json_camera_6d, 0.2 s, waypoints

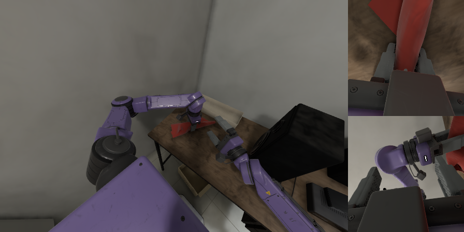R 182 49 524, -41 -68 61, -12 70 70, 94. L 105 63 708, 0 65 76, 29 73 -63, 36. Base. Camera 596, 0 -65 -76
{"right": {"position": [0.182, 0.049, 0.524], "rotation": [0.905, -0.212, 0.370, -0.123, 0.700, 0.703], "gripper": 0.094}, "left": {"position": [0.105, 0.063, 0.708], "rotation": [0.957, -0.222, 0.184, 0.289, 0.725, -0.625], "gripper": 0.036}, "base": [0.000, 0.000, 0.000]}

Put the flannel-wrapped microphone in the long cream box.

{"right": {"position": [0.182, 0.049, 0.524], "rotation": [0.905, -0.212, 0.370, -0.123, 0.700, 0.703], "gripper": 0.094}, "left": {"position": [0.105, 0.057, 0.701], "rotation": [0.958, -0.222, 0.184, 0.288, 0.725, -0.626], "gripper": 0.026}, "base": [0.000, 0.000, 0.000]}
